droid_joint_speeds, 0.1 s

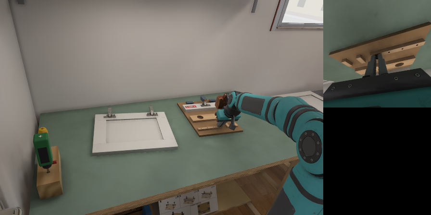R joints 27 -8 121 9 39 -17, 597 -247 860, 45 -12 -88, 26 97 0, 8. Base. Camera -115 524 1512, 75 -43 -50, -45 -89 8

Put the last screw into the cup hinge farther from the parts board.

[0.00, -0.02, -0.05, -0.01, 0.08, 0.02, 1.00, 0.000, 0.000, 0.00]
